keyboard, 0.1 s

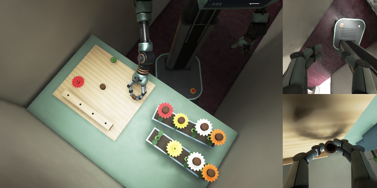R -29 1128 290, -25 70 -67, 86 -16 -49, 24, tips 0 -22 145, 12 16 146, -12 23 147. L 605 1156 586, 3 100 0, -100 3 -3, 39, tips 0 29 145, 12 -28 147, -12 -28 147. Base. Camera 1168, 1 97 25, 100 -1 0

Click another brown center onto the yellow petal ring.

R> f2 x15
